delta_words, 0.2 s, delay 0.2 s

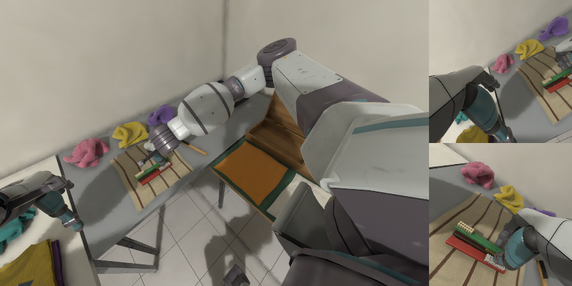R -259 563 392, -1 100 0, -70 0 71, 15, tips 21 40 154, 30 75 154, 5 75 155. L -394 402 136, 0 100 1, 70 1 -71, 119, tips 22 14 152, 30 -130 154, 6 -130 154. Base. Head -45 48. Camera 1408, 0 74 67, 100 0 0

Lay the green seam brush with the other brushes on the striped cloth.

R down 1 open 20t500489499i500510500m500510500 L right 0 B500500500
